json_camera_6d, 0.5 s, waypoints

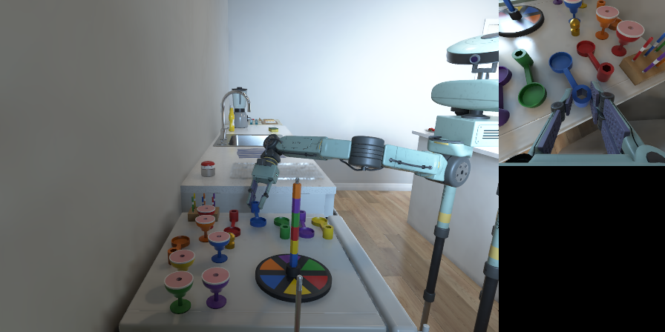R 24 129 1081, -30 84 -44, -91 -11 41, 28. Base. Camera 1292, 0 -97 -25
{"arm": {"position": [0.024, 0.129, 1.081], "rotation": [-0.295, -0.523, -0.800, -0.906, -0.112, 0.408], "gripper": 0.028}, "base": [0.000, 0.000, 0.000]}

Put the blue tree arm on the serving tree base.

{"arm": {"position": [0.035, 0.053, 1.010], "rotation": [-0.393, -0.545, -0.740, -0.827, -0.143, 0.544], "gripper": 0.019}, "base": [0.000, 0.000, 0.000]}
